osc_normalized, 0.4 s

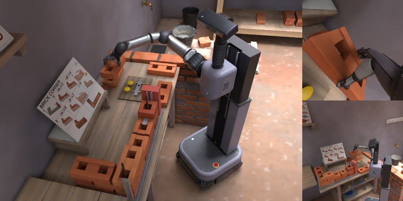R 478 -562 218, -15 -15 -98, 70 -72 0, 81, tips 14 -11 102, 18 99 96, 4 99 99, -10 99 96. Base. Camera 920 843 1344, -31 -62 -72, -86 51 -7

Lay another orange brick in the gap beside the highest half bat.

[0.103, 0.555, 0.140, 0.000, 0.000, 0.000, -1.00, -0.007, 0.003, 0.005, -0.002, 0.007, 0.002, 0.000, 0.000, 0.000, 0.007, -0.004, 0.005, 0.000, 0.000, 0.000]
